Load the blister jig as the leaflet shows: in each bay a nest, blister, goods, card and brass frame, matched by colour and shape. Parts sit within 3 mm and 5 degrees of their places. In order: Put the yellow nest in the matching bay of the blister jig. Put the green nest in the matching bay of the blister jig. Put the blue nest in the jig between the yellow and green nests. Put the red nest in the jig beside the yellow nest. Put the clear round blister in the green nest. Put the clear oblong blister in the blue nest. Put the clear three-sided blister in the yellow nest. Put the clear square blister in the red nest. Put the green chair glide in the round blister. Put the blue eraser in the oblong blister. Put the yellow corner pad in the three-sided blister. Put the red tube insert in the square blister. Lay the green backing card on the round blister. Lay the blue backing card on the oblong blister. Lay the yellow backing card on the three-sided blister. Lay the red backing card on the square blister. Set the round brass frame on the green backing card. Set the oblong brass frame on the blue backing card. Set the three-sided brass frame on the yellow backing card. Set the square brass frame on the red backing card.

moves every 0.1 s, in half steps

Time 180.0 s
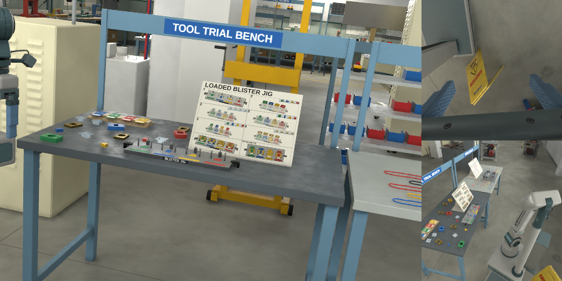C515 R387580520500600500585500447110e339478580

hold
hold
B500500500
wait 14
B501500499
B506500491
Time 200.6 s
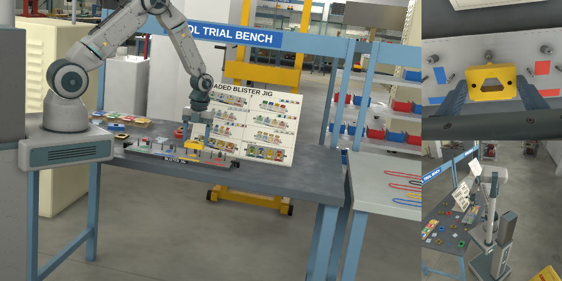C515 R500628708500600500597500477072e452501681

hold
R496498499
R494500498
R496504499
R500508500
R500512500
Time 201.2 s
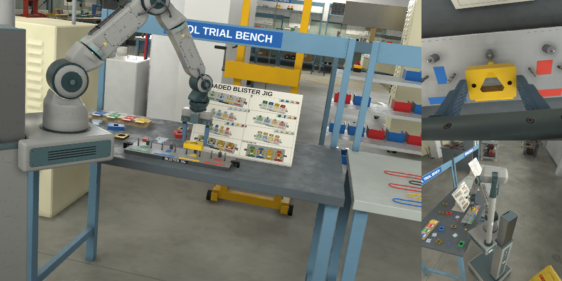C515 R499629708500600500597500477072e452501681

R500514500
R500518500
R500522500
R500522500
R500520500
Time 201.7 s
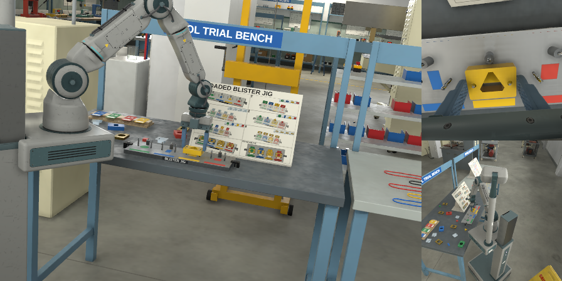C515 R499634708500600500597500477072e455504683

R500514500
R500510500
hold
hold
R500502500500502500510
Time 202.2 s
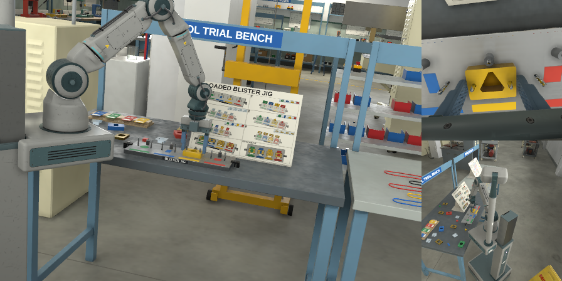C515 R499637708500600500597500477072e456505683

R500502500500502500507
hold
hold
hold
hold
R500478500
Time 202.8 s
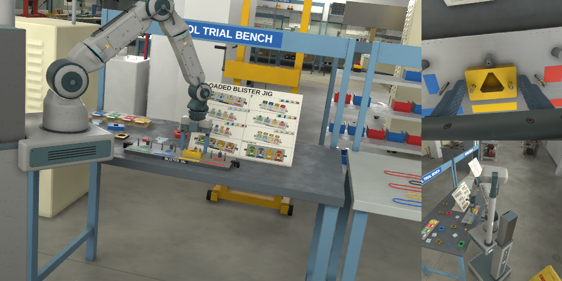C515 R499637708500600500597500476079e456506684

R498458499
R481454506
R458462514500500500507
R427472528
R401480538
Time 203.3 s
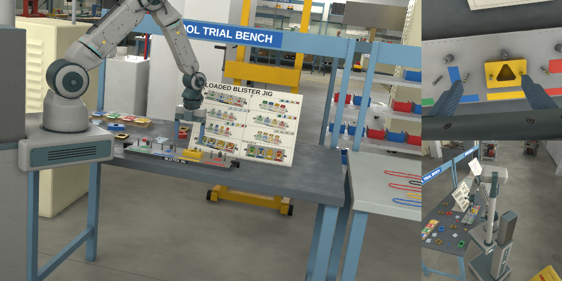C515 R491627711501600500597499476086e447497683

R386490541
R384496542
R382498541
R380498541
R379500538
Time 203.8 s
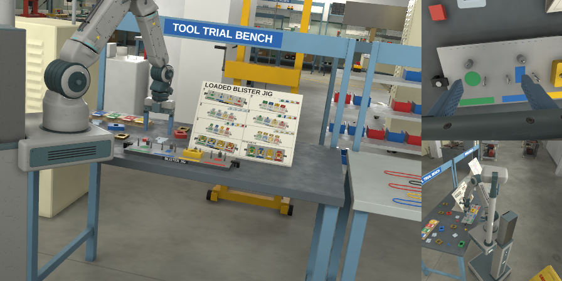C515 R459625722501600500597499476086e429490690

R377502531
R376502524
R375502519
R375504513
R374504506
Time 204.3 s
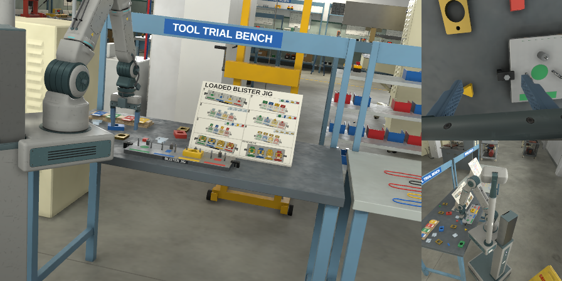C515 R426626729501600500597499476086e411487695

R374504500
R374504495
R376506490
R375508485499502502500
R376510483
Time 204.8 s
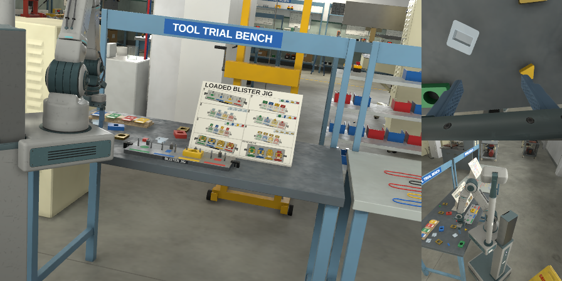C515 R392627727501600500597499475086e390486697

R377512482
R383516482
R395520484
R423524488
R453524493
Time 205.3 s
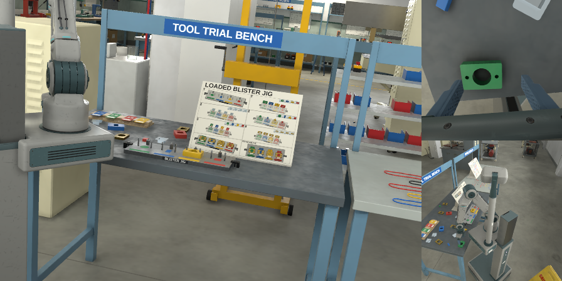C515 R364632723501600500597500475086e371490698

R480516497
R494506500
hold
hold
R499516502500504500500
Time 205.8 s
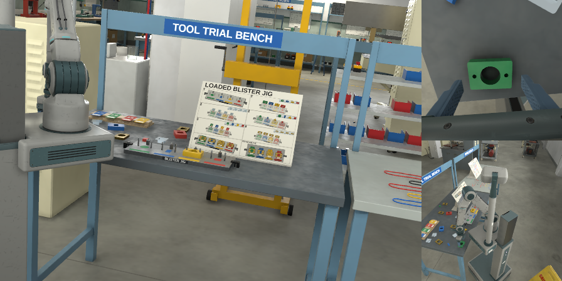C515 R361634723500600500597500475086e369491699

R499532504500508500500
R499538504
R499530502500504500500
R500516500
R500506500500500500500
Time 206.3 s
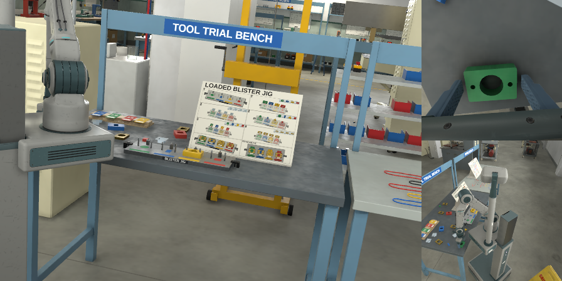C515 R361642724500600500596500471086e366497706

hold
hold
R500498500500500500478
hold
hold
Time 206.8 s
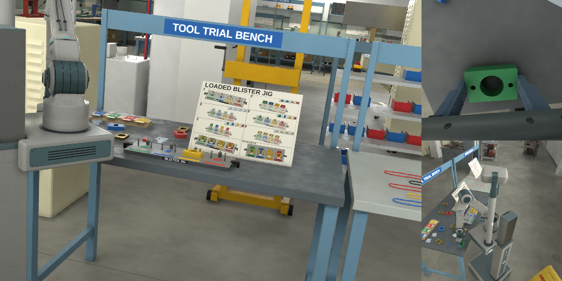C515 R360642724500600500596500471072e366497706

hold
R501496498
R501478498
R504460501
R518450504
R536450511
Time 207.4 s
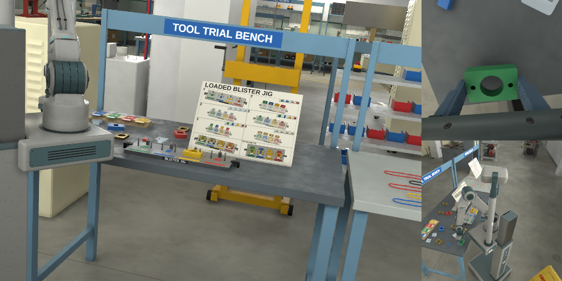C515 R363634724500600500596500471072e369492700

R566456523500498500500
R593464531
R611472535500498500500e565486497
R614478536e564492500
R617482529501498498500
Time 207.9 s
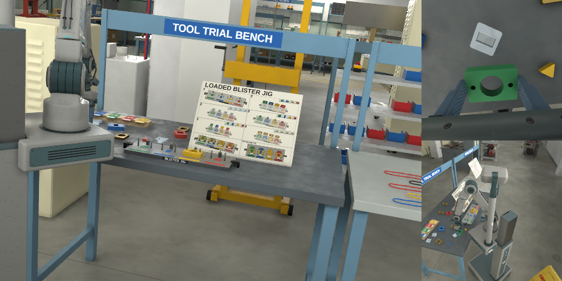C515 R389626733500600500596500472072e386486697

R620484521501498498500
R621486507500498500500
R619488495500498500500
R618492480500498500500
R618494470501498498500
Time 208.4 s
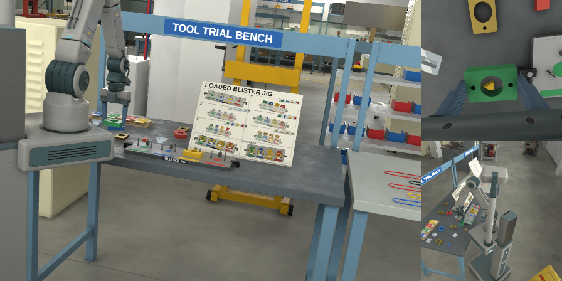C515 R421623732500600500597500475072e405486695

R615498460501498498500
R610502456500496500500
R604510456
R592516460
R564524471
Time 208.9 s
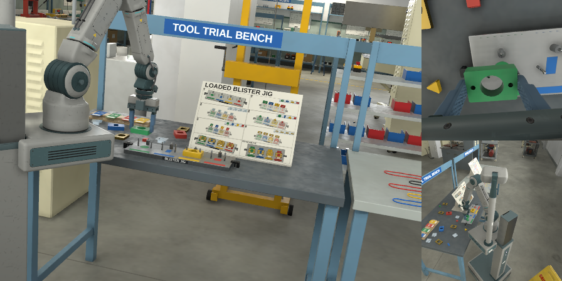C515 R449625720499600500597501476072e422487690

R533528485
R513518494
R503506499
hold
hold
R500500500500498500500
